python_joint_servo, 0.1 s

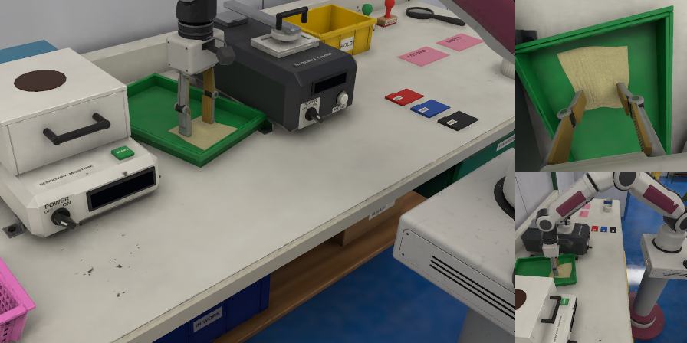R joints -18 54 71 0 55 5, 632 199 27, 2 0 -100, -23 97 0, 56. Camera -209 794 584, 62 -56 -55, -66 -75 3
arm.servo_j([-0.316, 0.934, 1.237, -0.002, 0.953, 0.084])
arm.gripper.move(0.056)

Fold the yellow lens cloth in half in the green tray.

arm.servo_j([-0.317, 0.936, 1.242, -0.002, 0.946, 0.094])
arm.gripper.move(0.046)
